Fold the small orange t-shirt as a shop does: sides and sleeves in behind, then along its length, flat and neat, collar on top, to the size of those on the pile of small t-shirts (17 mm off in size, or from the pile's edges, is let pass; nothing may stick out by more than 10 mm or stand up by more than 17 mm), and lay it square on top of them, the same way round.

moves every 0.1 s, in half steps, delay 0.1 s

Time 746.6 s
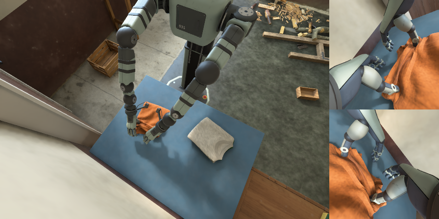C567 R453719310510599487483489402065t513501605i518578605m503579605r489579602e456622389 L473719300484599502579511561066t513500604i518422606m503421606r489421602e539621339

R500508503512502496500t500498500 L500506500509500492500
R501510502516500495500 L500506500510500490500
R503510500516498495500t500497499 L500506500511500488500
R503508500516500495500 L500506500511500488500
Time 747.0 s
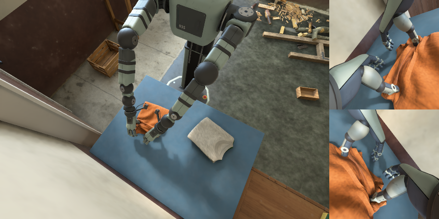C567 R453720311513599494482497402065t513501605i518578605m503579605r489579602e457624389 L473720299489599509579503561066t513500604i518422606m503421606r489421602e538623340

R501508502516500495500t500497499 L500504500511500488500
R503506503513500497500 L501502502509500492500t499501500
Rt500498499
Lm500499500
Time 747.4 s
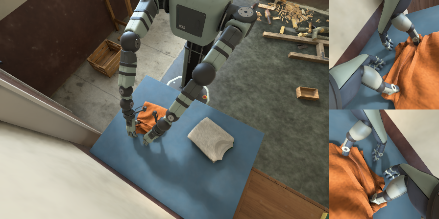C567 R452721310517598505482508402067t513499605i518578605m503579605r489579602e459628388 L473721299497599517579492561066t513500604i518422606m503422605r489421602e537626341

hold
R501502504t500501500i500499500 Li500499500
R502502506t500503500r500497500 L504502505t500497500i500502500m500503500r500502500
R503502507502498499500t500511501i500495500m500497500r500494500 L505502506500500497500t500493501m500502500r500505500
R503502510503496497500t501522500i500489501m500493500r500494500 L506502508t501482500i499509500m500506500
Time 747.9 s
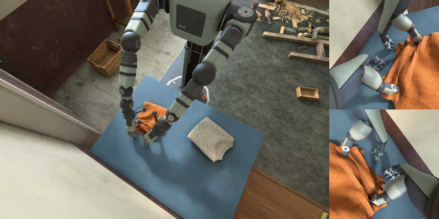C567 R453721310516598506482509402067t513499604i518578605m503579605r489579602e459628388 L473721299497598517579492561066t512500604i518422606m503421605r489422602e537626341

R504502512504496499500t502535495i500481499m500488499r500495500 L506502508503502497500t502469497i499516500m500511500r500504500
R504502512t502534492i500481498m500487499r500495500 L508502507503502497500t502470495i500516499m500511500r500504500
R505502509503498500500t502531488i499479495m500484498r500493500 L508502507t503469489i500521496m500516498r500506500
R503500507503496500500t501516493i499488497m500490499 L508502507500502497500t498517501i501495500m500502501
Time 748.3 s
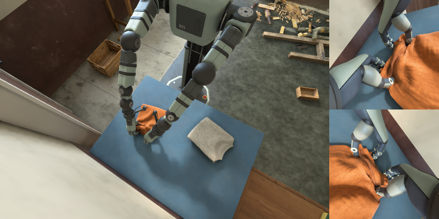C567 R453721312517598508484511402022t514530601i518560605m503568604r490572602e459627388 L474721300499598518579490560028t514474603i517437606m503430605r489427602e537626341

R503500507504496499500t499498501i500496499m500495500r500494500 L508502507502502496500i500493501m500501501r500508500
R503500510t498481506i501506501m500503502r500497500 L508502507t497531504i500491501r500508500
R503500510504498499500t498480506m500503502r500497500 L509502508503500497500i500501500m500502500r500508499
R503500510504496499500t498480504i500506501r500497500 L509502508505502496500i500502500m500503500r500503500
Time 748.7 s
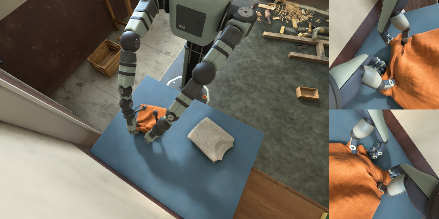C567 R453721313517598511486513402014t514533601i517557604m503560604r490565602e459627388 L475721301501598519580488559040t512488604i518435605m503435605r489435602e537625341

R505500509504496499500t499488502i500500501m500498500r500495500 L509502508t500505500i500501500m500501500
R503502510507498499500t499492501i500498500m500497500 L508502507503502495500t501494500i500503500m500502500r500501500
R503502510507498499500t500508499m500498499 L508502507503500495500t501488501i500504500m500504501r500502500
R503502510507496499500t502523495i500492498m500496499r500497500 L509502508505500493500t501486500i500505500r500504500
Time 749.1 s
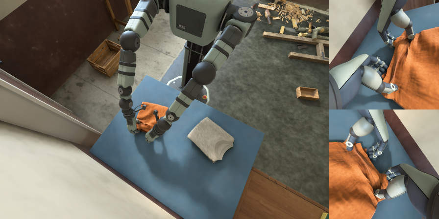C567 R454721314518597514488517402034t512515605i518561605m503561605r490560602e459627388 L476721302504598521580484558045t512495604i518437605m503437605r489438602e537625341

R503500510507496499500t504536487i499485496m500493498 L509502508505502493500t500487500i500504500m500504501r500504500
R502500509510498500500t505536482i499481494m501490497r500497500 L508502507507502492500t500489500i500505500m500504501r500505500
R503500507513498500500t503526485i499483494m501490497r500496500 L508502507507502492500t500495500m500505500r500504500
R503500507512496498500t503522487r500496500 L508502507507502489500t500495500i500506500m500505500r500505500
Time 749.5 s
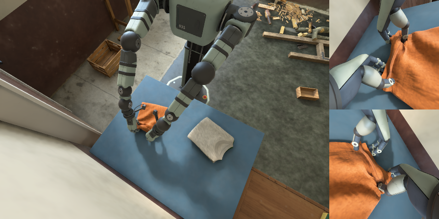C567 R454721316518596520491522403005t514537600i517555604m503555603r490557602e460628388 L477721303508597525580479556024t513480605i518443605m503443605r489443602e536625342

R503500510510496500500t503523487i500481493m500491497r500496500 L508502507507502489500t500494500
R502500509507498499500t503524486m500491497r500497500 L505500506504500492500t500498499i500502499m500499500r500504500
Ri500480493m500490497r500497500 L505500503502500496500t501482494i500510497m500505499r500506500
Ri499479492 Lt503470487i499517493m500509497
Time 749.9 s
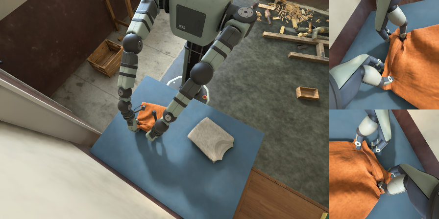C567 R454721317518595527493529405004t515538600i518555604m503554604r490553602e461630388 L478721303515595529579471555015t513476605i518448605m504447605r489448602e535627343

Rt502522487i499480493r500498500 Lt503470486i499517493m500510497r500504500
R502500506t503525485i500478492m501489496r500498500 L503498503t504471483i499518491m500509496
Rt503526484i500478491 Lt504470482i499520491m501510496r500502500
Ri498478491 Lr500502500
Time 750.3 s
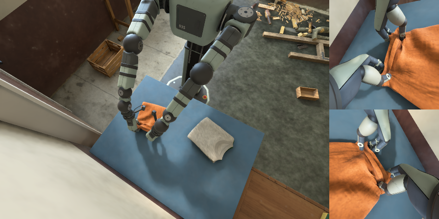C567 R454721317518594528493529405004t515537601i519554605m503553604r490550602e461631388 L478721304516594529579470554002t513467602i517452604m503451604r489453602e535628343

Rt503527483m500489495r500499500 Lt504469481i498521490m501511495r500503500
Li497521490
Li497522490m500512495r500503499
Ri502477491m501489496r500499500 Lt504468480
Lt504467480i498522489
Rt504527483 Li498523488m500512494r501503500
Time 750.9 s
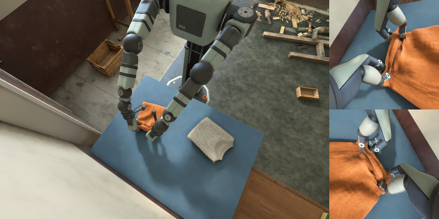C567 R454721317518594528493529405003t514538601i514554605m503552604r490548602e461630388 L478721304515594529579470554002t514467603i518453605m504452605r489456602e535627343

hold
Rt504528482i503477490r500499500 Lt505466479
Rm502489495
R502498506498500501500 L504496502498500501500
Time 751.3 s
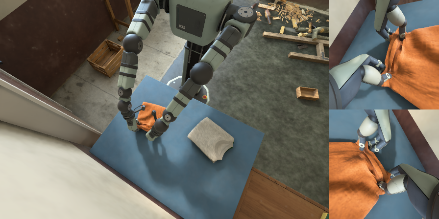C567 R454721317518594528493529405002t515538601i515554605m503551605r490548602e461631388 L478721304515594529579470554002t513467603i517453605m502453605r489457603e535627343

R502494506496500501500 L505492503497500503500
R502488506494500502500 L504488505495500504500
R502484506494500502500t500526485i495479491m499489495 L504484505495500504500
R501482507494500502500t498519491i496484494m499492497 L504480505497500505500
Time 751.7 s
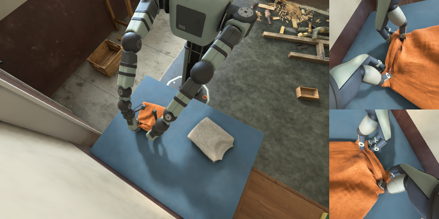C567 R454720317517595526493527404002t518538601i521553606m505552605r490547602e461627388 L478720304514595527579472555001t513467603i517453605m502453605r490457603e535624342

R501480507494500502500t498512496i498487496m499494498 L504476505495500507500
R499478506494500502500t499511496i501487496r500499500 L504476505494500505500
R502476506493500501500 L504476505495500504500
R502476506493500501500 L504476505495500504500
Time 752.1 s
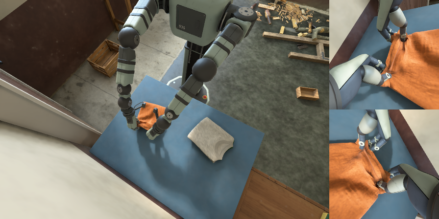C567 R454717318516596522493523403003t516538603i517554606m503552606r490547602e459620388 L478716304510596524580477556001t513467603i517452605m502453605r490458603e536618341

R502474506491500502500 L505472506494500505500
R503472507493498503500 L506470508492500506500
R502468509490498503500 L506466508492500506500
R502468509490498503500 L506466508492498506500
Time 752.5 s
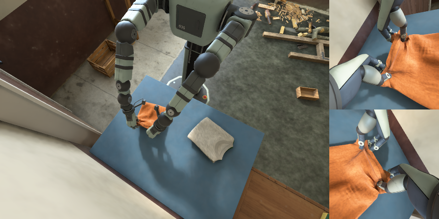C567 R455712318514598516493517402003t516538603i517554606m503552606r490546602e458613388 L479711305507598520581483556001t513467603i517452605m502453605r490458603e537610341

R501468507490500503500 L506466508492498506500
R501470507491500502500 L506470508492500506500
R502476509491498502500 L505476506492500506500
R502484506494498502500 L505484503
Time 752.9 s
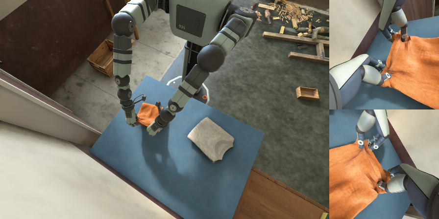C567 R455706319512599509493510401003t516538603i517554606m503552606r490546602e457605390 L480705306502599515581490558001t514467603i517452606m502453605r490458603e539602341

R501492504497500503500 L504492502497498503500
hold
L503498503500500500500
L503498503
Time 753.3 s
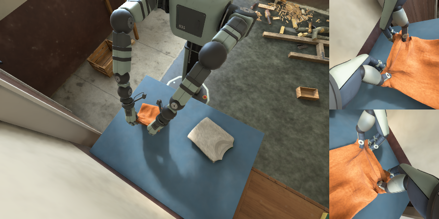C567 R455704320511599507494507400003t516538603i517554606m503552606r490546602e457603390 L480703306500599512581493559001t514467603i517452606m502453605r490458603e540600342

hold
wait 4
R501490504497500503500 L503490503498500501500
R502478506495498504500 L504478505496500501500
R505468509495498504500 L505466506494498502500
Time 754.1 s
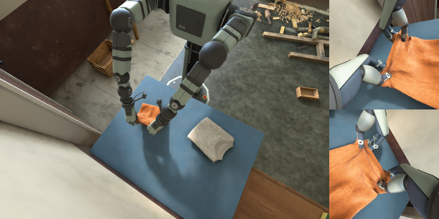C567 R455703320510599506494506400003t516538603i517554606m503552606r490546602e457602390 L480702306500599512581493558001t514466603i517452606m502453605r490458603e540599342

R505464509495500504500 L503462507494498502500
R505460509495500504500 L503458507494498502500
R505456509495498504500 L503458507493500501500
R503458507495498504500 L505458506493500501500
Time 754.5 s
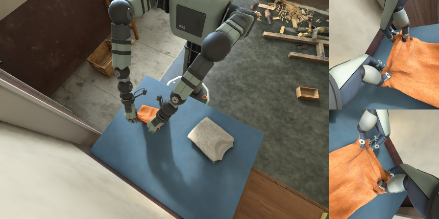C567 R456695321507600502495503400003t516538603i517554606m503552606r490546602e458595392 L480694307498600507580497559001t514466603i517452606m502453605r490458603e541593344

R502458506495498504500 L504458505494498502500
R501462504495500504500 L503460503494498502500m502512494
R501462504495500504500m501493497 L501462502494500502500
R500464503495498504500 L500464503
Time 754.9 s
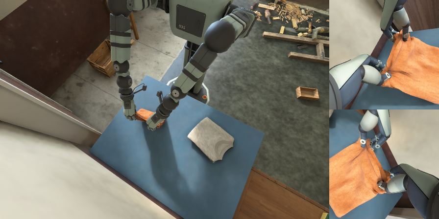C567 R456687322504600499496499400003t516538603i517554606m503552606r490546602e459588395 L481686308497600503580501560001t514466603i517452606m502453605r490458603e542585347

R501464502494498502500 L500464503496500501500
R498462501494498502500 L501462502494500502500
R500462503495498504500 L501464502494500502500
R500464503495498504500 L500464500494500502500
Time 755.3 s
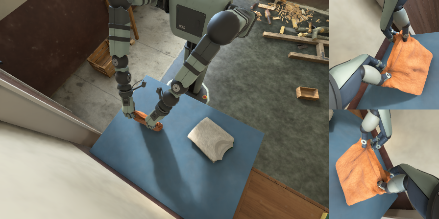C567 R456680321503600495498495400003t516538603i517554606m503551606r490546602e460583397 L480678308495600499580504560001t514466603i517452606m502453605r490458603e543580349

R501466502495498504500 L500466500494500502500
R500468500 L500468500494500502500i499525487
R500466500494500502500 L500468500
R501468502496504501500 L499468496497506503500
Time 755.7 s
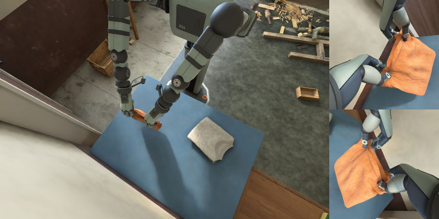C567 R456673321500600493499493400003t516538603i517554606m503551606r490546602e462578400 L480672307494600495580508559001t514466603i517452606m502453605r490458603e545576352

R503468500496510501500 L499468493497512503500
R506470498498514501500 L500470484497516503500
R509468495497514500500 L499468480500516503500
R512470493497512500500 L500470477500516503500
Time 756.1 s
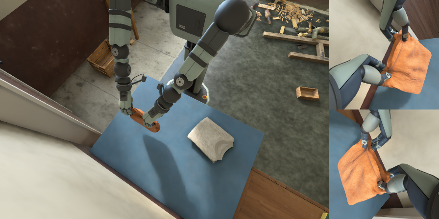C567 R456667320499600490492490401003t516538603i517554606m503551606r490546602e464574402 L479666305492599494585510552001t514466603i517452606m502453605r490458603e548573352

R512472493496514501500 L498470476498516504500
R512474493497514503500 L498474476498516504500
R512476493496514501500 L497476474500516503500
R514480492497512500500 L496482475498516501500
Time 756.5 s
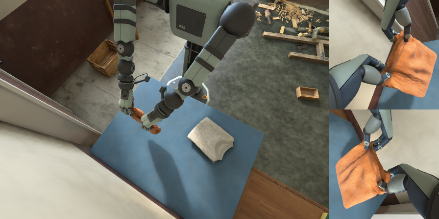C567 R458662318497599488482488402003t516538603i517554606m503552606r490546602e468571403 L479660299489599495590512542001t514466603i517451606m502453605r490458603e551574349

R512486493497512500500 L497488477498516501500
R512492493497514500500 L496492480500516503500
R512494493498514501500 L498494481500516503500
R514494492498514501500 L498494481500516503500
